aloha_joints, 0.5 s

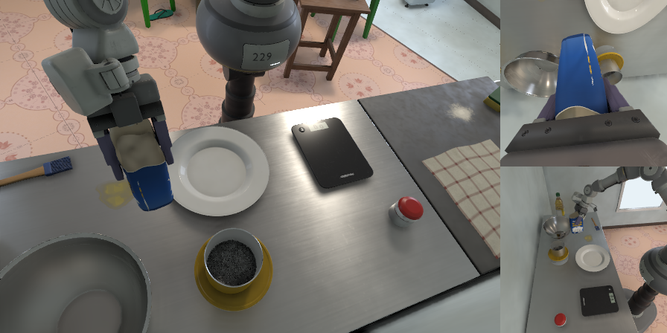R joints 57 47 21 80 10 37 -59, 555 -386 267, 46 6 -88, -12 99 1, 65. Torso joints 316. Camera 834 -360 664, -48 28 -83, 33 94 12
[0.987, 0.822, 0.371, 1.404, 0.181, 0.646, -1.021, 0.69, 0.316]

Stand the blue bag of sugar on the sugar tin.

[0.576, 0.865, 0.133, 1.269, 0.161, 0.564, -0.515, 0.59, 0.316]
